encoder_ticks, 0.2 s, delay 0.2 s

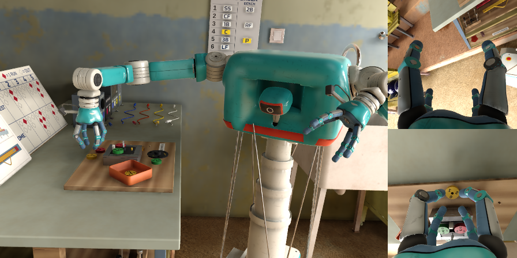R joints 59 68 -48 71 83 -92 -150, 527 -484 65, 0 1 -100, -96 28 0, 39, tips 0 -26 123, 26 0 123, 0 26 124, -26 0 123. L joints 27 47 0 144 -112 92 -65, 391 213 184, 53 -50 -68, -62 -78 9, 126, tips 0 73 123, 73 0 123, 0 -73 123, -73 0 123. Torso joints 382. Base. Camera 1251 310 431, -84 -47 -28, -50 86 5
2714,2819,1497,2860,2989,1003,340,39,0,-26,123,26,0,123,0,26,124,-26,0,123,2356,2584,2049,3684,772,3098,1307,126,0,73,123,73,0,123,0,-73,123,-73,0,123,382,0,0,2048

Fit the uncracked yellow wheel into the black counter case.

2711,2817,1494,2860,2984,1007,328,39,0,-26,123,25,0,124,0,27,124,-26,0,123,2357,2584,2049,3684,771,3098,1307,126,0,73,123,73,0,123,0,-73,123,-73,0,123,382,0,0,2048
